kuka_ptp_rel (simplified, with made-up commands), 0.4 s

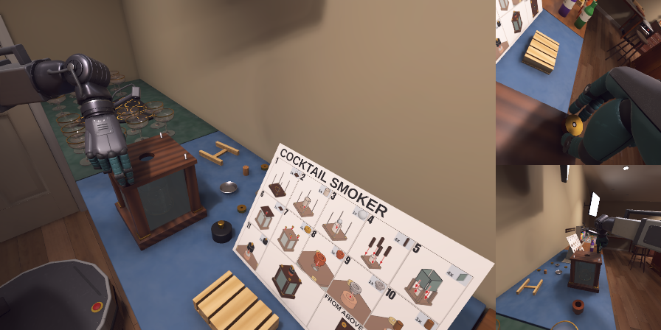R joints 58 98 92 -32 -78 59, 307 -590 1082, -1 0 -100, -45 -89 0, 26, tips 15 26 122, 23 68 122, 6 66 122, -7 28 65, -16 31 56. Torso joints 706. Base. Camera 71 -1134 1457, 64 52 -56, 61 -79 -2

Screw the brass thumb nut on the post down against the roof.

PTP_REL {A1 8.59, A2 0.31, A3 -29.1, A4 30.36, A5 15.26, A6 -55.66}
GRIP(32.1)
SET_thumb({thumb_x 0.1, thumb_y -2.8, thumb_z -0.9})
SET_index({index_x 0.1, index_y 1.8, index_z -0.1})
SET_middle({middle_x 0.0, middle_y 4.3, middle_z 0.0})
SET_ring({ring_x -1.0, ring_y 0.9, ring_z 6.2})
SET_little({little_x -0.5, little_y -1.0, little_z 4.6})
